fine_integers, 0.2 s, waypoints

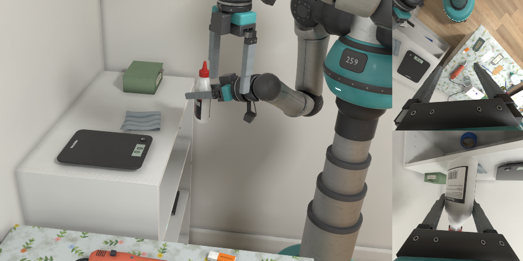R 271 -341 385, 24 -91 -34, 97 25 -2, 56. L 428 -49 558, 0 0 -100, 0 100 0, 80. Camera 980 537 881, -55 -68 -48, -79 61 4
27056,-34096,38520,12230,16050,-8813,5579,42752,-4935,55760,39,-31411,10,8000

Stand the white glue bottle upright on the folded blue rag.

29937,-37918,38535,12222,16049,-8808,5210,42751,-4910,55863,42,-31411,2,8000
